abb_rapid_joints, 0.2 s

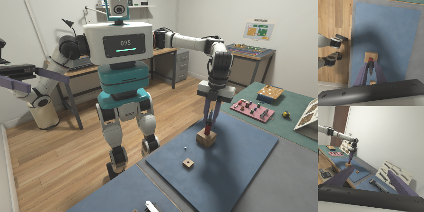R joints -9 40 56 126 -66 79 -45, 380 -324 355, 68 72 -15, 73 -64 22, 128. L joints 87 35 -84 78 -93 94 163, 548 218 134, -1 0 -100, 86 51 -1, 25. Torso joints 364. Base. Camera 950 -226 560, -76 38 -53, 45 89 -1
T_ROB_R: MoveAbsJ [-9.4,39.5,56.0,126.5,-65.7,79.4,-45.0], vmax, fine, tool0;
T_ROB_R: g_MoveTo 128.0;
T_ROB_L: MoveAbsJ [86.6,35.3,-83.8,77.7,-93.3,93.8,162.8], vmax, fine, tool0;
T_ROB_L: g_MoveTo 24.8;
Set_torso [363.9];
Set_base [0.0,0.0,0.0];

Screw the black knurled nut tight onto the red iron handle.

T_ROB_L: MoveAbsJ [86.7,35.3,-83.9,77.7,-93.3,93.8,156.1], vmax, fine, tool0;
T_ROB_L: g_MoveTo 0.0;
